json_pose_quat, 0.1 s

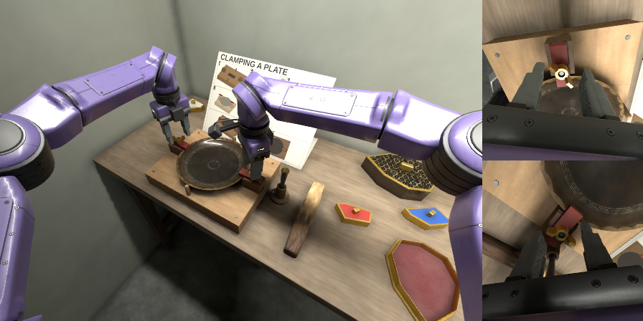R 523 -5 123, 0 -1 -100, 93 37 0, 48. L 646 225 125, 0 0 -100, 69 -73 0, 48. Base. Head 3 46. Camera 131 4 552, 70 3 -72, 5 -100 0
{"right": {"position": [0.523, -0.005, 0.123], "rotation": [0.000, 0.562, 0.827, -0.003], "gripper": 0.048}, "left": {"position": [0.646, 0.225, 0.125], "rotation": [0.002, 0.929, 0.370, 0.002], "gripper": 0.048}, "base": [0.000, 0.000, 0.000], "head": [0.049, 0.800]}

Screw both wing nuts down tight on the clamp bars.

{"right": {"position": [0.523, -0.005, 0.122], "rotation": [-0.001, 0.279, 0.960, 0.001]}, "left": {"position": [0.646, 0.225, 0.124], "rotation": [0.001, 0.768, 0.641, 0.002]}}
